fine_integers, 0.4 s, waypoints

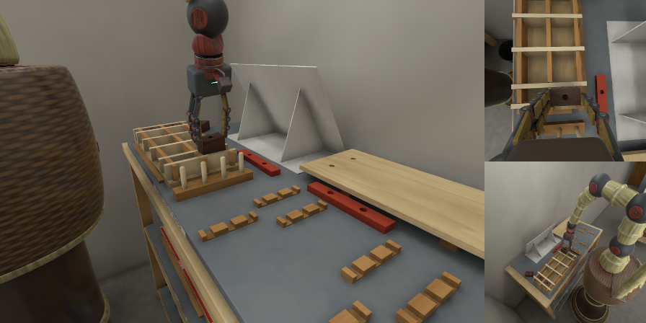R 443 -151 125, 13 26 -96, 97 -23 7, 66. Base. Camera 40 -690 321, 64 67 -38, 71 -70 -3
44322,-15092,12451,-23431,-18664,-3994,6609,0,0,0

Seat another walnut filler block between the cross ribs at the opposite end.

44824,-14711,11232,-23661,-18791,-2393,5674,2,-2,-3
